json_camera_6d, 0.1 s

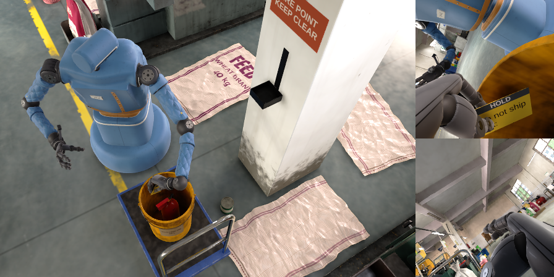R -668 87 1799, 96 23 -18, -28 51 -81, 96, tips 17 -13 122, 29 106 123, 6 107 125, -18 107 121. L -281 269 1898, -43 66 62, 70 67 -23, 0, tips 17 -38 123, 24 -50 124, 6 -50 124, -13 -48 121. Camera 2256, 2 -55 -83
{"right": {"position": [-0.668, 0.087, 1.799], "rotation": [0.100, -0.827, -0.553, -0.276, 0.510, -0.814], "gripper": 0.096, "thumb": [0.017, -0.013, 0.122], "index": [0.029, 0.106, 0.123], "middle": [0.006, 0.107, 0.125], "ring": [-0.018, 0.107, 0.121]}, "left": {"position": [-0.281, 0.269, 1.898], "rotation": [0.571, -0.337, 0.749, 0.702, 0.673, -0.233], "gripper": 0.000, "thumb": [0.017, -0.038, 0.123], "index": [0.024, -0.050, 0.124], "middle": [0.006, -0.050, 0.124], "ring": [-0.013, -0.048, 0.121]}}

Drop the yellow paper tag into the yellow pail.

{"right": {"position": [-0.668, 0.087, 1.799], "rotation": [0.101, -0.827, -0.552, -0.276, 0.510, -0.815], "gripper": 0.096, "thumb": [0.017, -0.013, 0.122], "index": [0.029, 0.106, 0.124], "middle": [0.006, 0.107, 0.125], "ring": [-0.018, 0.107, 0.121]}, "left": {"position": [-0.282, 0.274, 1.904], "rotation": [0.572, -0.337, 0.748, 0.703, 0.671, -0.236], "gripper": 0.000, "thumb": [0.020, -0.058, 0.115], "index": [0.023, -0.039, 0.120], "middle": [0.006, -0.041, 0.119], "ring": [-0.013, -0.048, 0.121]}}
